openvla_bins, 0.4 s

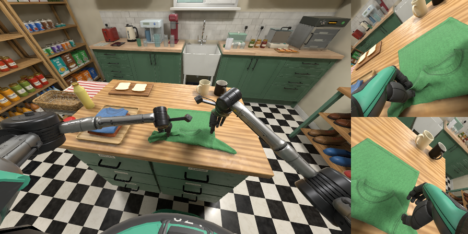R 182 55 585, -7 86 50, 27 -47 84, 40, tips 15 19 124, 21 74 125, 4 74 126, -13 75 122, -28 76 110. L -38 86 619, 3 78 63, 6 63 -78, 0, tips 14 -37 126, 20 -51 126, 3 -52 126, -13 -47 122, -28 -49 109. Base. Head 9 43. Camera 1418, 0 -71 -70

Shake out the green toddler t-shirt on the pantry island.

130 134 128 135 124 122 107 128 128 128 128 128 128 128 128 128 128 128 128 128 128 128 128 128 128 128 128 128 0 128 128 128 128 128 128 128 128 128 128 128 128 128 128 128 128 128 128 128 128
